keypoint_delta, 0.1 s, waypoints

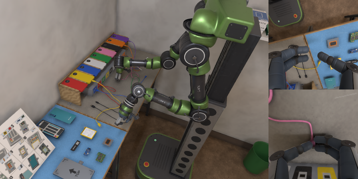R -28 1059 1259, -6 100 5, -26 3 -96, 3, tips 0 -10 128, 12 10 130, -12 10 130. L 22 941 726, -7 100 2, -66 -3 -75, 18, tips 0 18 129, 12 -17 131, -12 -17 131. Base. Camera 1063, 6 68 73, 100 -9 0

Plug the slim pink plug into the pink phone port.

R500501500499500496501499505t500504499i500496498m500497499 L500500500504500504498499498t500500500i500501500m500500500 B500500500
